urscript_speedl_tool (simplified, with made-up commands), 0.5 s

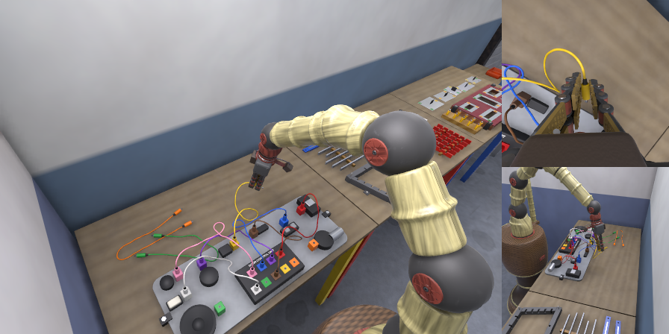R 68 796 727, -12 97 19, 31 -15 94, 13. Base. Camera 1755, 4 70 71, 100 -6 0

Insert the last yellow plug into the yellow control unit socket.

speedl(in_tool([-0.078, -0.041, 0.144, -0.02, 0.11, 1.15]), a=5)
rq_move(232)
set_base([0.000, 0.000, 0.000])
